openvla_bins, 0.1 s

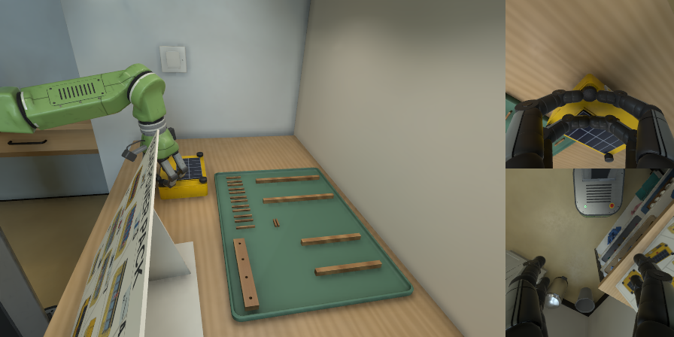R -457 111 125, -5 87 49, 68 -33 66, 126, tips 18 -74 147, 18 74 147, -18 74 147, -18 -74 147. L -223 31 724, 4 81 59, -80 -33 50, 15, tips 19 15 131, 18 -16 131, -18 -7 126, -18 7 126. Base. Camera 1237, 5 -87 -49

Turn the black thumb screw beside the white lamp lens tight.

128 128 128 128 128 128 255 128 128 128 128 128 128 128 128 128 128 128 128 129 129 126 126 165 148 1 128 128 128 128 128 128 128 128 128 128 128 128 128 128 128
